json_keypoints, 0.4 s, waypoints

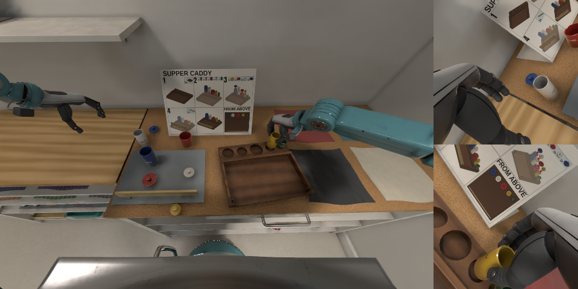R 537 -237 907, 1 -1 -100, 94 35 1, 30, tips 16 22 124, 21 67 125, 4 68 125. L 524 451 1002, 0 -1 -100, -91 42 0, 70, tips 15 -4 125, 21 -90 126, 4 -89 125. Base. Head 0 52. Camera 143 0 1357, 62 0 -79, 0 -100 0
{"right": {"points": [535.4, -235.9, 1027.0, 512.9, -245.6, 906.9, 560.2, -228.1, 907.2], "thumb": [15.6, 22.3, 124.2], "index": [20.8, 67.4, 124.9], "middle": [4.0, 68.0, 125.3]}, "left": {"points": [523.7, 451.2, 1121.8, 482.7, 469.5, 1001.8, 564.4, 431.5, 1001.9], "thumb": [14.8, -4.2, 124.6], "index": [21.1, -89.6, 125.8], "middle": [4.2, -89.1, 125.3]}, "base": [0.0, 0.0, 0.000], "head": [0.002, 0.907]}

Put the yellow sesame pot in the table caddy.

{"right": {"points": [535.4, -235.1, 1016.8, 519.9, -242.3, 896.6, 553.4, -229.9, 896.9], "thumb": [14.6, 35.3, 122.2], "index": [20.4, 60.8, 123.2], "middle": [4.4, 61.5, 123.0]}, "left": {"points": [523.5, 451.2, 1122.1, 482.4, 469.7, 1002.0, 564.5, 431.5, 1002.1], "thumb": [14.7, -3.9, 124.8], "index": [21.1, -89.8, 125.8]}, "base": [-0.2, 0.0, 0.000], "head": [0.000, 0.907]}
